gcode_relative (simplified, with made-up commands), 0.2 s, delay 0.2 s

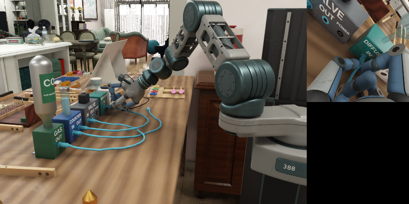R -76 -664 36, 15 -76 -64, -98 -19 0, 4, tips 0 -9 157, 21 0 125, 0 14 159, 24 0 98. Base. Camera 850 -118 380, -89 -35 -29, -37 93 0

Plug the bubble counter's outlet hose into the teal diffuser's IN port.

G91 G1 X0.6 Y-0.9 Z0.1 A0.0 B0.0 C0.0 S0.0
M100 (thumb) 0.0 4.8 -2.2
M100 (middle) 0.0 -3.7 -2.3
